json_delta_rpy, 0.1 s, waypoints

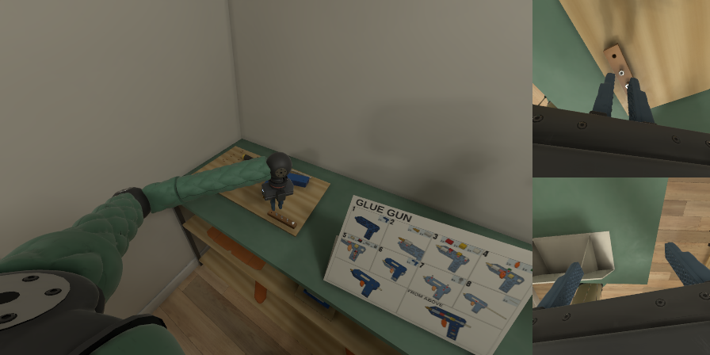R 645 -560 1167, 0 0 -100, 0 -100 0, 110. L 650 168 875, 0 1 -100, 60 -80 0, 19. Base. Head 20 40. Camera 141 26 1480, 71 26 -65, 34 -94 0

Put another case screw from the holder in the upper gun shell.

{"right": {"position": {"x": -0.4, "y": 0.2, "z": 0.4}, "rotation": {"roll": -0.1, "pitch": -0.1, "yaw": 0.0}}, "left": {"position": {"x": 0.0, "y": 0.0, "z": -10.0}}, "base": {"forward": -0.1, "left": 0.1, "turn_left": 0.0}, "head": {"pan": -0.6, "tilt": 0.1}}
